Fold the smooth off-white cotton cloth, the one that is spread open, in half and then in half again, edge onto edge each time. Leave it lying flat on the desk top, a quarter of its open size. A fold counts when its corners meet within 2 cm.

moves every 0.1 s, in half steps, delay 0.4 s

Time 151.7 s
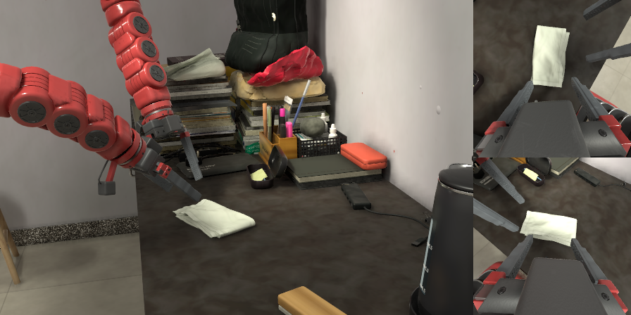C517 R470599524552571548569500427080e393530472 L468603552531588464431495427080e432499597

R483476493
R483478493
R489486499502498499500
hold
R498498501
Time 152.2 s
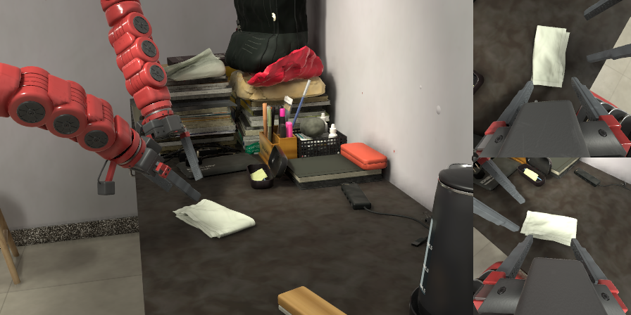C517 R469598524552571548569500427080e392530471 L468603552531588464431495427080e432499597

hold
hold
R494492500 L504490507499500503500
R491486497 L513482515495500506500
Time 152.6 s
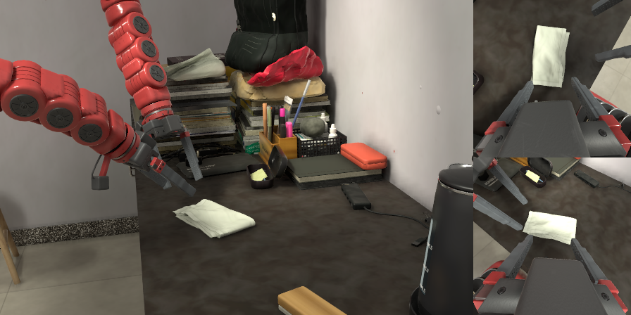C517 R467595523551571549569500428080e391528470 L468603552531588464431495427080e432499597

R486478494 L525472526491500511500
R482472491e481484491 L531464532488502516500
R477466488e473486494 L542454541487502519500
R477462488500500500500e465490501 L547448542485502519500
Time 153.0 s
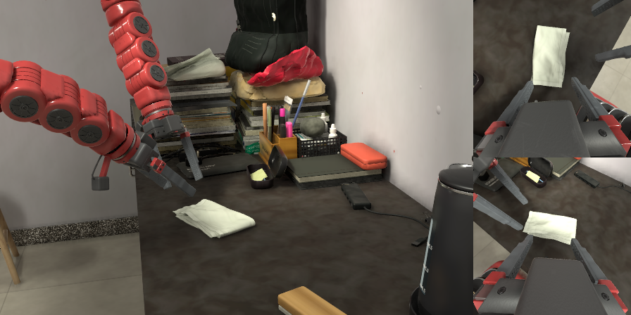C517 R467595523551570549569500428080e390528469 L468603552531588464431494428080e433499597

R476462491500500500500e462496506 L546448540485500519500e563458535
R478468490e463500509 L540452536486500517500e552470534
R481474493e472504511 L529464531490500514500e539480530
R488482495e482506510 L517474522493500511500e526490521
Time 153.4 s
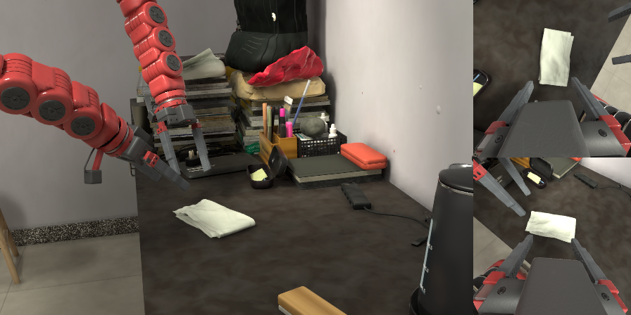C517 R464591521551571549569500428080e387525468 L473598557523588459432485429080e440493600

R492490496e492506507 L505488511
hold
hold
hold
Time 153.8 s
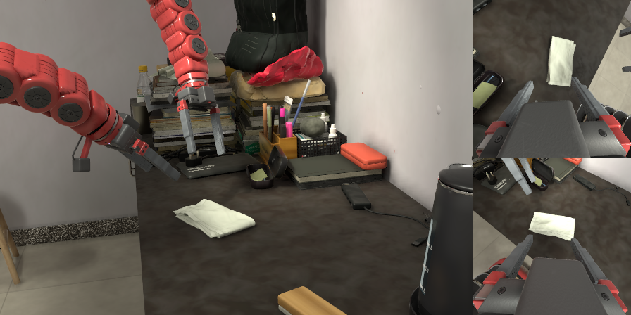C517 R461586520551571548569500427080e380524469 L481590564514587452434472430080e450486605

hold
hold
hold
hold
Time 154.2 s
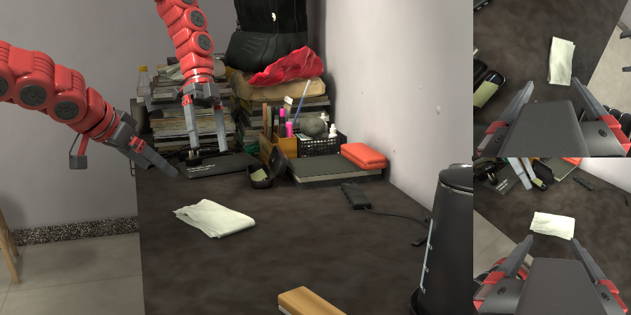C517 R460585519551571549569500427080e379524470 L482588565511586451435469431080e451486607

hold
hold
hold
hold
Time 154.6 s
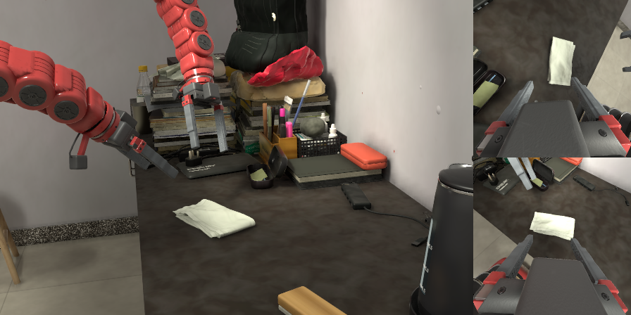C517 R460585519551571549569500427080e379524470 L482589565512586451435469431080e451486607

hold
hold
hold
hold
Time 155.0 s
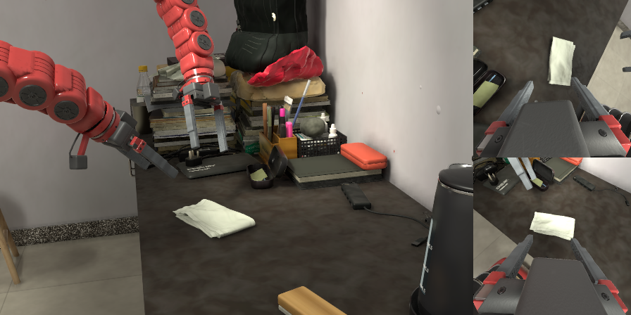C517 R460585519551571549569500427080e379524470 L482589565512586451435469431080e451486607

done
